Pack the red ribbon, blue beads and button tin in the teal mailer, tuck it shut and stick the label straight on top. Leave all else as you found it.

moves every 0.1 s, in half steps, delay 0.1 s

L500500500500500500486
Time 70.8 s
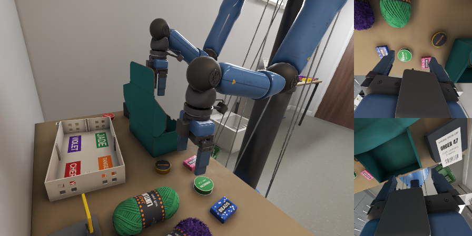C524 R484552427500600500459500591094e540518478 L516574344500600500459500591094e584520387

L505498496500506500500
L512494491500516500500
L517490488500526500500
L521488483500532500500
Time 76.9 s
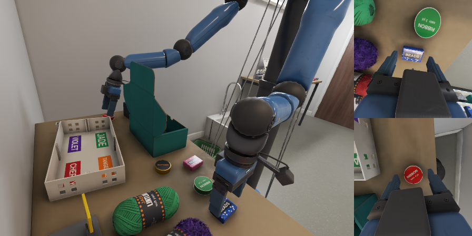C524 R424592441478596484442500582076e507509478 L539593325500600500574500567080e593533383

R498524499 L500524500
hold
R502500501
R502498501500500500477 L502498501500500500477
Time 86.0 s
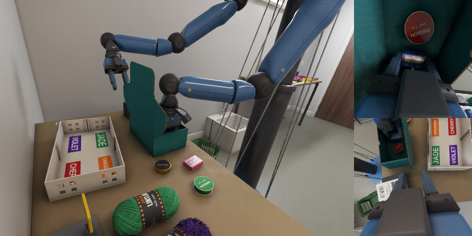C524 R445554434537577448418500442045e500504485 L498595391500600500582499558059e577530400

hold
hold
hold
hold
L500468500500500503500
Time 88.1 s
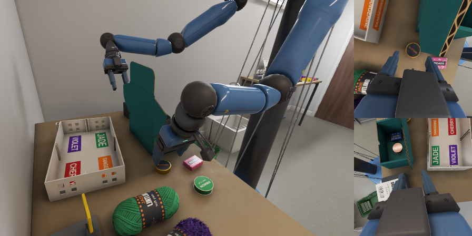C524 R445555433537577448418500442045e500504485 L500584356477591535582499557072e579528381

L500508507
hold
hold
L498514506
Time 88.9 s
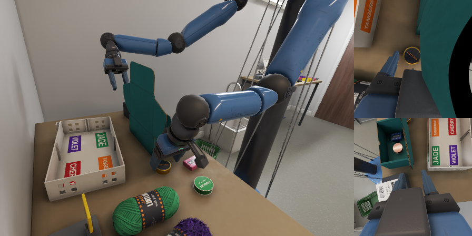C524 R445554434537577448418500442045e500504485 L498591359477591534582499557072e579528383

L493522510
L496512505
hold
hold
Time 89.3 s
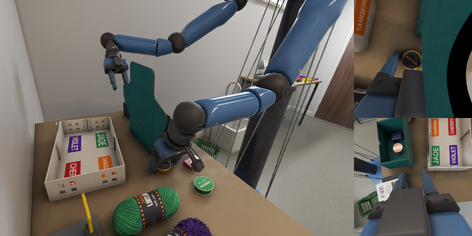C524 R445555434537577448418500442045e500504485 L498594361477591534582500557072e578528383

L500500500499500502477
hold
hold
L500498500
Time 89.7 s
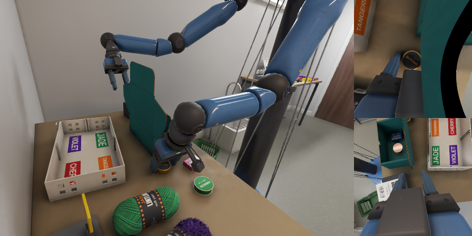C524 R445554434537577448418500442045e500504485 L498594361476591533582500557051e578528383

hold
hold
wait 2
L507472490
L516444479
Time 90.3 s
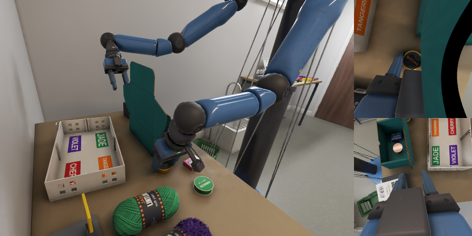C524 R445555434537577448418500442045e500504485 L498592360476591533582500557051e579528383

L521424473
L528414476501500498500
L540422503
L552442537502498501500
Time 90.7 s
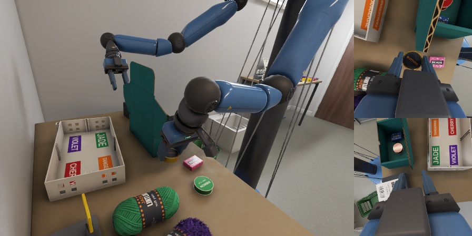C524 R445555433537577448418500442045e500504485 L504575356476591533582500558051e583530383

L554464568503498502500
L545480587504500501500
L519486597504500501500
L491488598
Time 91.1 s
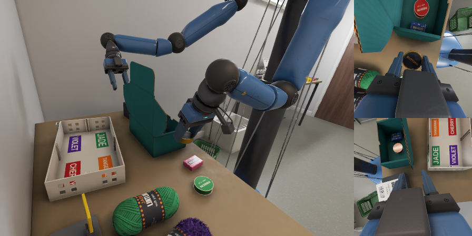C524 R445554434537577448418500442045e500504485 L513568374474590535581500559051e594535393

L464488591
L444490583
L435492579
L434496578
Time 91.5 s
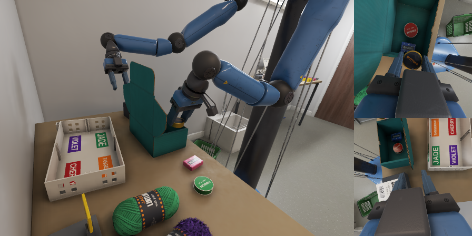C524 R445555434537577448418500442045e500504485 L502566393475590535581500559051e590535397

L432498576500502500500
L432500576498502499500
L433502575
L434502570498500499500
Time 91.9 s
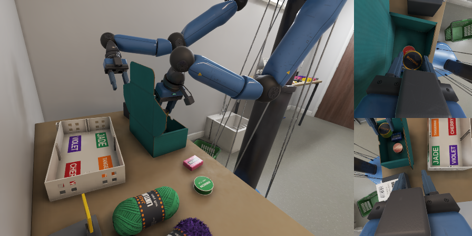C524 R445554434537577448418500442045e500504485 L487567410476591534582500558051e579531400

L445502559
L461502541
L481500521499500502500
hold
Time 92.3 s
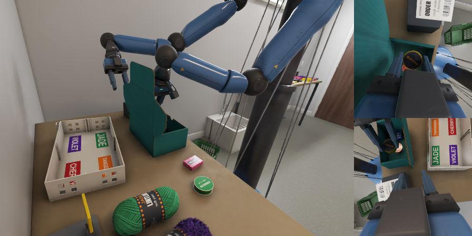C524 R445555434537577448418500442045e500504485 L478567419476591533582500558051e571528403

hold
hold
hold
hold
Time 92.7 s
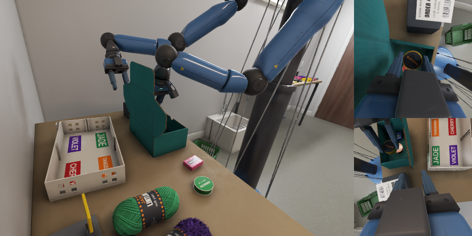C524 R445554434537577448418500442045e500504485 L479567419476591533582500558051e571528403

L500526500
L500552500
L501572498
L501580498
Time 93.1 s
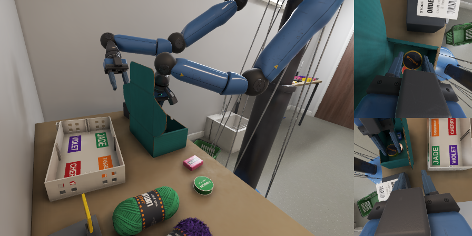C524 R445554434537577448418500442045e500504485 L479580419476591533582500558051e572528403

L501574498500500500500
L500558500
L500542500
L500530500500500500510
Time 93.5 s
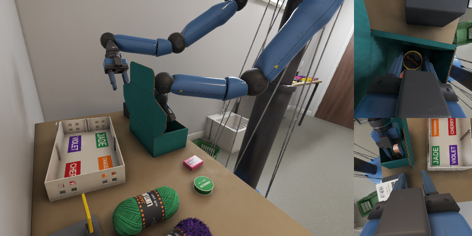C524 R445555434537577448418500442045e500504485 L479591419476591534582500558051e572528403

L500514500
hold
hold
hold
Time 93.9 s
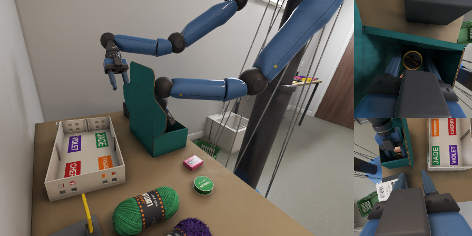C524 R445554434537577448418500442045e500504485 L478593419476591534582500558061e571528403

hold
L500470500
L500436500
L502412501
L504404498500500500484
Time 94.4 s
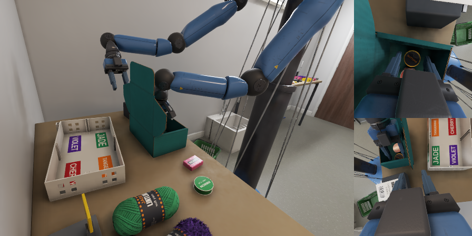C524 R445555434537577448418500442045e500504485 L478581419476591533582500558061e572528403

L519412479502500501500
L534428458502498501500
L550452437503496502500
L561472423505496504500
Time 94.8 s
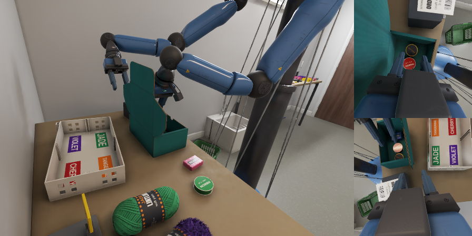C524 R445555434537577448418500442045e500504485 L485565411474590534581501559045e578531400

L564482418505496504500
L563484417505496504500
L561484416505496504500
L560486415505498504500
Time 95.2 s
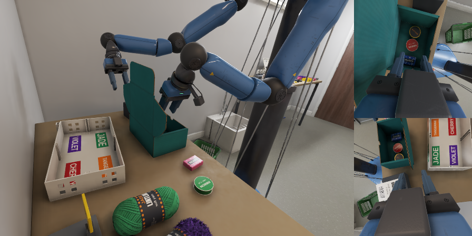C524 R445554434537577448418500442045e500504485 L499561392470588536578501562045e588534396

L557486415505498504500
L552486412506498502500
L546488407506500502500
L530488405508502503500
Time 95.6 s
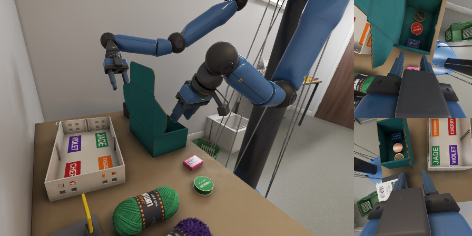C524 R445554434537577448418500442045e500504485 L510558373467586540578501563045e592534391

L494488412512504507500
L460486424516508512500
L447488447514508511500
L451492473510506507500
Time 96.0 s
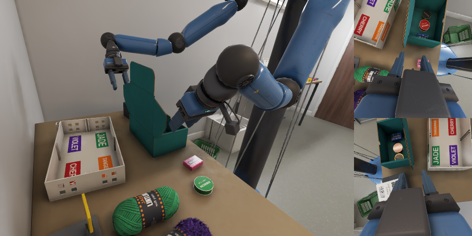C524 R445554433537577448418500442045e500504485 L505555356464578551581500559045e584529378

L470496490
L493496500500500503500
hold
hold
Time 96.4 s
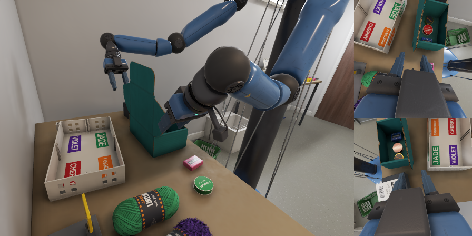C524 R445555434537577448418500442045e500504485 L501554355463576553582500558045e581527376

L500500500
hold
L498502499
L498502499
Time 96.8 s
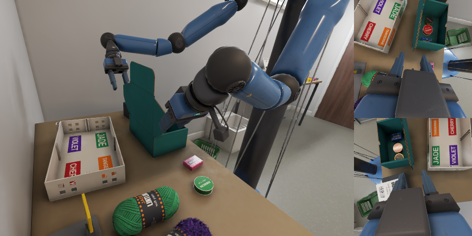C524 R445555434537577448418500442045e500504485 L501555355463576553582500558045e581527376

hold
hold
R510498487500500500485 L492498514500500500485
R521498473 L481498528
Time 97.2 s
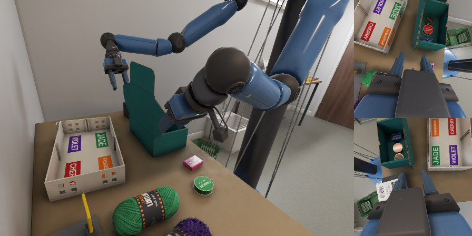C524 R446554432537577448418500442045e501504484 L499555357463576553582500558045e581527376

R525500467 L476500535
R523500467 L476500535
R523500470 L480500530
R518498476 L483500525
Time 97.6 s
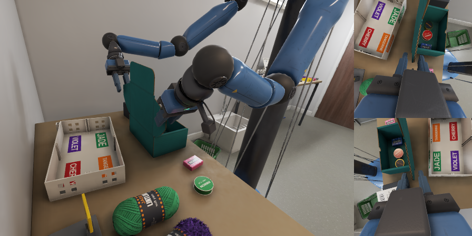C524 R451555425537577448418500442030e505508482 L495555363463576553582500558030e579527379

R511498486 L491498516
hold
hold
R500500500498500499476 L500500500500500500476
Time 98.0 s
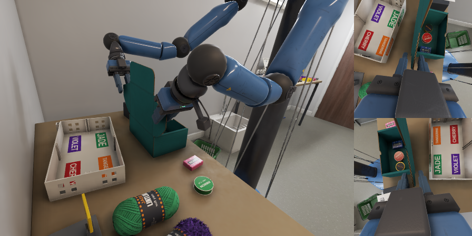C524 R452554423537577448418500442030e506508481 L493555365463576553582500558030e579527380

hold
hold
hold
hold
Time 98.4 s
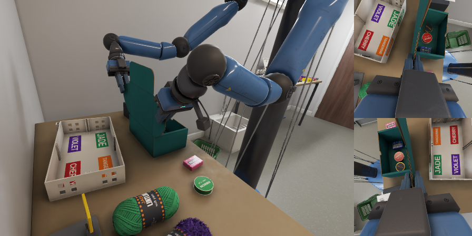C524 R452554423537576447418500442007e506508481 L493555365463576553582500558007e579527380

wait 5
L503498500
hold
L503498500
hold
hold
R505498504502510501500 L505498504500490500500
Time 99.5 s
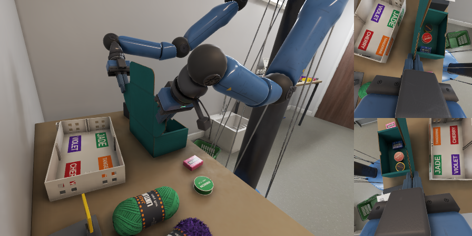C524 R452554423537576447418500443007e506508481 L494555365462576552581500559007e579527380

R508498506502520501500 L508498506500478500500
R512500507500528500500 L511498508500472500500
R515500506500534500500 L512498511500468500500
R515500506500536500500 L512498511500464500500
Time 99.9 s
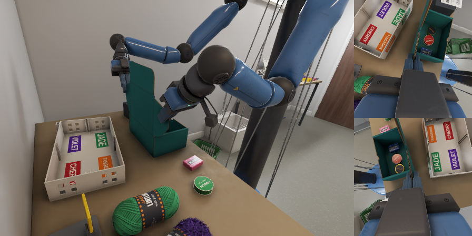C524 R454554425526577441408500460007e515517485 L495555367453577544568500573007e586531386

R515500504500536500500 L510498513500464500500
R513500502500536500500 L508498513500464500500
R514500501500534500500 L506500512502464501500
R516500499500534500500 L505500514502464501500
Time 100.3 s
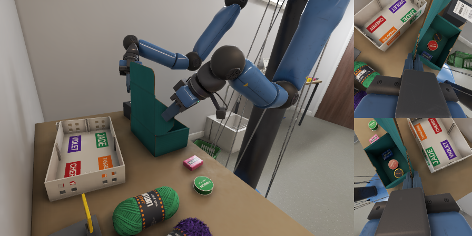C524 R457554426508577436401499486007e526526488 L497554369443577529545500589007e595535393

R517500498500536500500 L504500515502464501500
R517500498498536499500 L504500515500466500500
R515500496498534499500 L504500515500466500500
R515500496500534500500 L501500516500466500500
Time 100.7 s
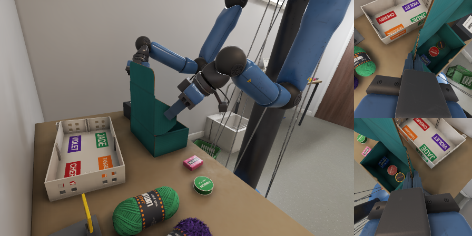C524 R460554426491577436401500514007e538531491 L499554372437577512519500598007e603537399

R514502495500534500500 L501500516500466500500
R515502494500534500500 L501500516500464500500
R515502494501536498500 L498500516500464500500
R513502492501536498500 L496500515500466500500
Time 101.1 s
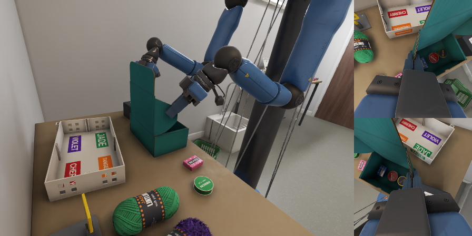C524 R464554425472577443410500544007e547534492 L499554376436576492488501599007e607537403

R512502491500534500500 L496500515500466500500
R513500490500534500500 L496500515500466500500
R513502490500534500500 L496500515502466501500
R513502490499534502500 L494502515502466501500
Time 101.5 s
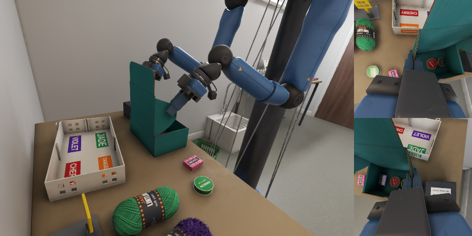C524 R467554423457576452426499567007e554536493 L498554379440576475462500592007e608537404

R513504492496534502500 L496502515498466503500
R516508495491530508500 L501506516494470508500
R518510499489526514500 L504510518491474516500
R519516505483518519500 L511514518487482523500
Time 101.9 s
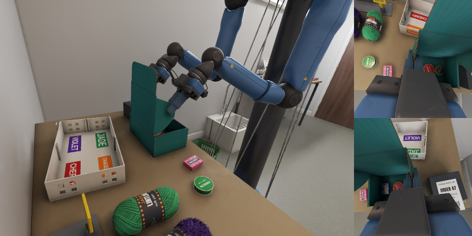C524 R470555422442570458441500581007e561537497 L498555382441570459443501582007e609538405

R518520509479510524500 L515518516485490526500
R519522512479504527500 L518520513481496528500
R516522512481500528500 L517522511479500527500
R514524511481498528500 L516524509479502527500
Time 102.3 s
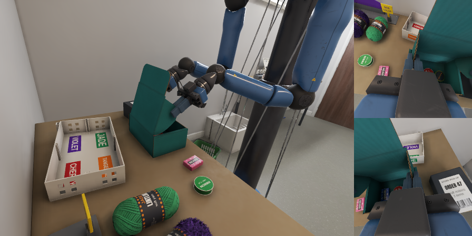C524 R474559424428549452445501583007e573537508 L502559385431549447439500580007e621537403

R513524510481498525500 L514524511482502527500
R511520508484498521500 L511520508486502522500
R508514506491498516500 L508514506488502516500
R505508504494500508500 L505508504
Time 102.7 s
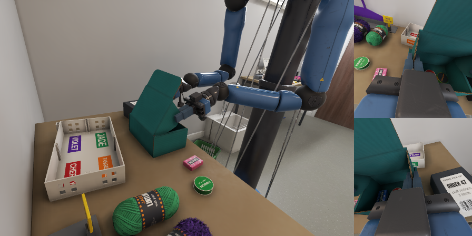C524 R476564426422530446443501582007e579536513 L504564387423530444441500581007e627537401

hold
R501500498 L500500500500500500500
hold
hold
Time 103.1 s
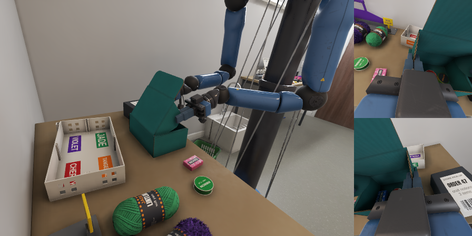C524 R476564426421529446443501582007e579536513 L504564387422529444441499581007e627536401

L500500500500500500515
hold
hold
hold
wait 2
